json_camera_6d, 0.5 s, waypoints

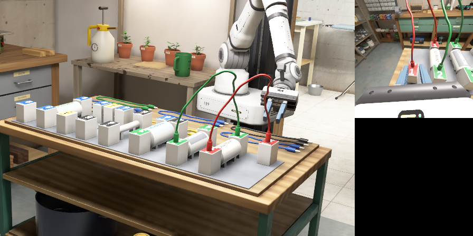R 288 0 1574, -37 64 -67, -93 -18 33, 28. Base. Camera 1424, 6 -96 -28
{"arm": {"position": [0.288, 0.000, 1.574], "rotation": [-0.094, -0.745, -0.661, -0.925, -0.180, 0.334], "gripper": 0.028}, "base": [0.000, 0.000, 0.000]}

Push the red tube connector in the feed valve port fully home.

{"arm": {"position": [0.287, 0.008, 1.559], "rotation": [-0.105, -0.779, -0.618, -0.925, -0.151, 0.348], "gripper": 0.028}, "base": [0.000, 0.000, 0.000]}
